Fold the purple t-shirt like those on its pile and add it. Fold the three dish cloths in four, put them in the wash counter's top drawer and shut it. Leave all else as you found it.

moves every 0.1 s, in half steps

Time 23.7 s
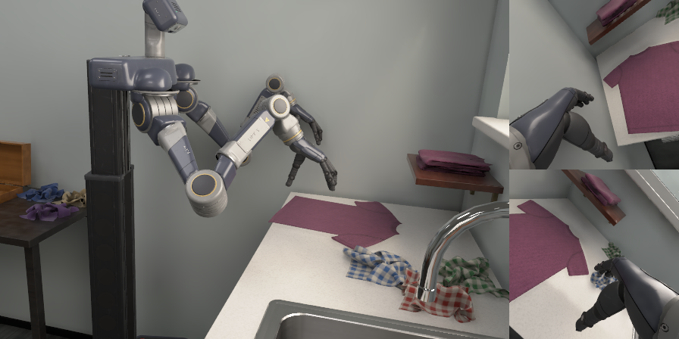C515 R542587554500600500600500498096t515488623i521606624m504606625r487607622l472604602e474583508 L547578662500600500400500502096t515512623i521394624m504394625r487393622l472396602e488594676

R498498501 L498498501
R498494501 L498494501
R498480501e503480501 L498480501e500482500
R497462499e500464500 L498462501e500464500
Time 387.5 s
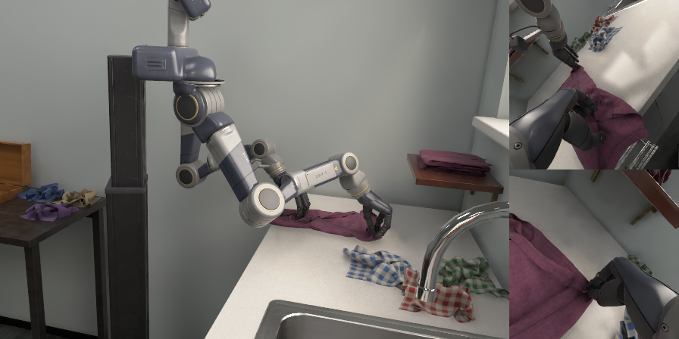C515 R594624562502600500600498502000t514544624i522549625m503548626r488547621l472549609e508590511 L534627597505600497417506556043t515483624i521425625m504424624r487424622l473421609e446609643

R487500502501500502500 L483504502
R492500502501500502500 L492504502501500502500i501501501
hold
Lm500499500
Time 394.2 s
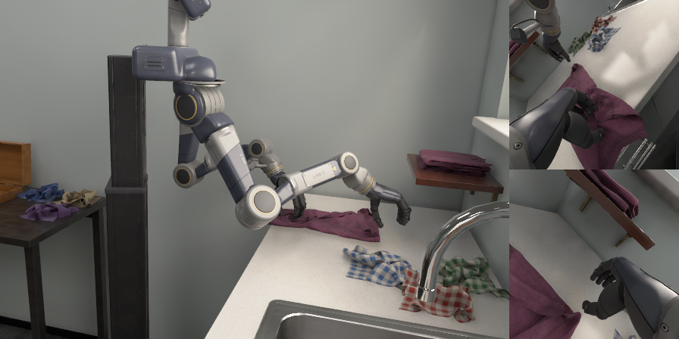C515 R604615561527596503596473510042t515518625i521575625m504575625r487576622l472577610e505591509 L532627597505600497417506556036t515477624i521426625m504427625r488432622l472430609e444609643

R468502529500500491500
R464504535499498489500
R465504537501498488500e470522512
R466506535501500488500e471520514
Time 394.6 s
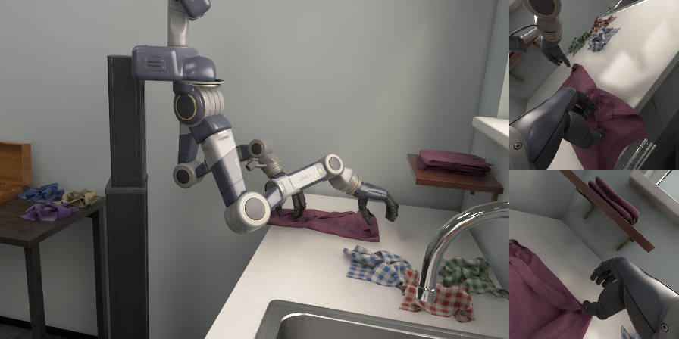C515 R597616568534594503593466510042t515518625i521575625m504575625r487576622l472577610e498596512 L532627597505600497417506556037t515478624i521426625m504427625r488432622l472430609e444609643

R468506534501500488500
R471510532502500490500
R475512530503500492500
R480520528502500495500
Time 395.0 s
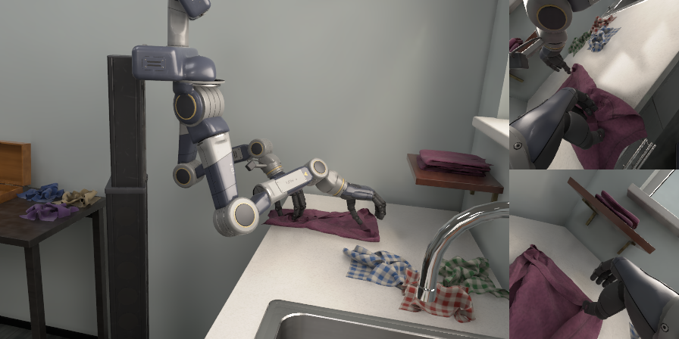C515 R591618575541591505591459510042t515518625i521575625m504575625r487576622l472577610e491601516 L532627597505600497417506556037t515478624i521426625m504427625r488432622l472430609e444609643

R482528527
R486528520
R491520513
R495512507
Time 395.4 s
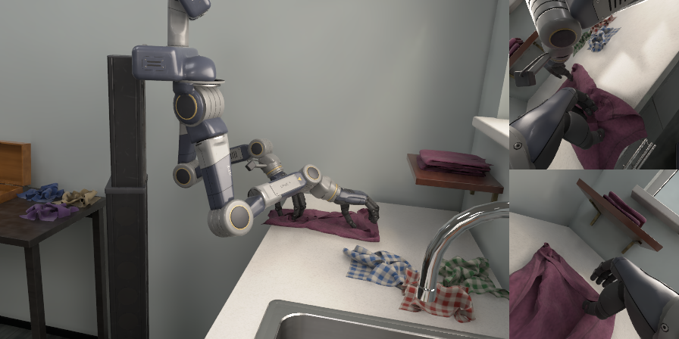C515 R589623579542591505590458510042t515518625i521575625m504575625r487576622l472577610e488603519 L532627597505600497417506556037t515478624i521426625m504427625r488432622l473430609e444609643

hold
hold
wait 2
R499498498
hold
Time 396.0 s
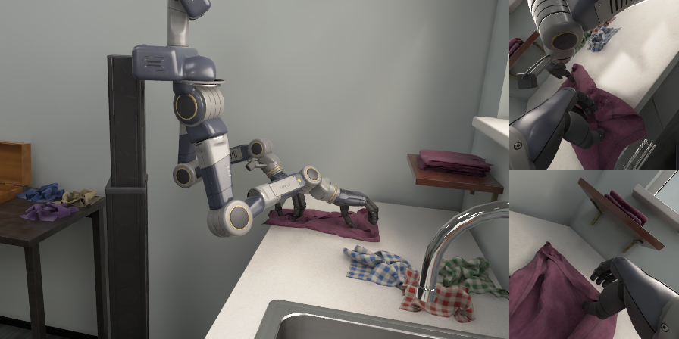C515 R589624579542591505590458510042t515518625i521575625m504575625r487576622l472577610e488603519 L532627597505600497417506556037t515478624i521426625m504427625r488432622l472430609e444609643

hold
R502498499
R504498500
R511498499
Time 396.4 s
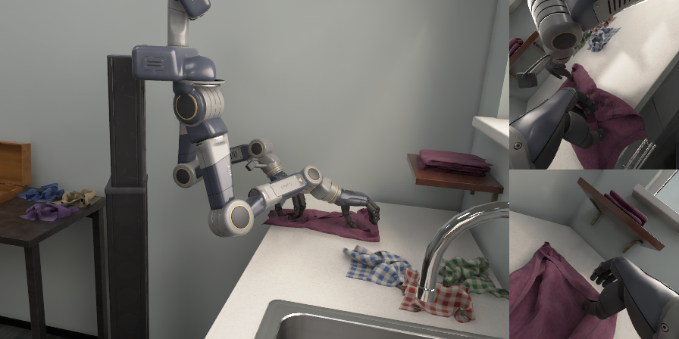C515 R590624579542591505590458510042t515518625i521575625m504575625r487576622l472577610e489603519 L532627597505600497417506556037t515478624i521426625m504427625r488432622l473430609e444609643

R516498497
R522498494
R525498492497500499500
R528498493
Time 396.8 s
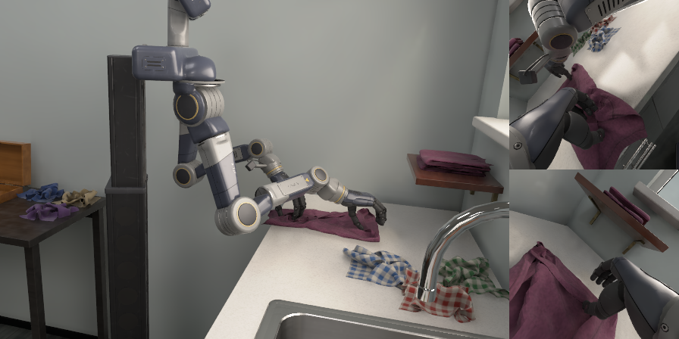C515 R595624578542591504590458510042t515518625i521575625m504575625r487576622l472577610e493601518 L532627597505600497417506556037t515478624i521426625m504427625r488432622l473430609e444609643

R528500493e530484492
R528500493
R526498494
R527498491
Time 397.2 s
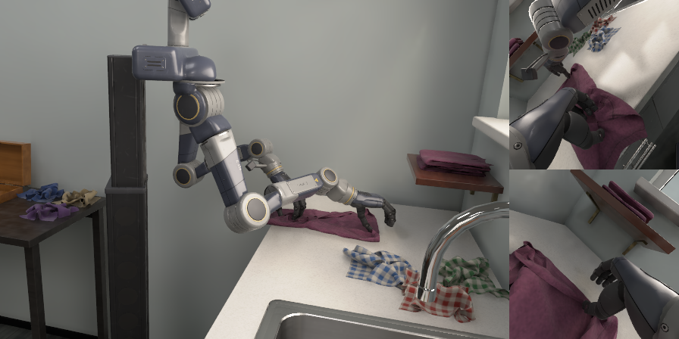C515 R602624576542591504590458510042t515518625i521575625m504575625r487576622l472577610e499598517 L532627597505600497417506556036t515478624i521426625m504427625r488432622l472430609e444609643

R527500491
R527498491
R526498489
R527498487
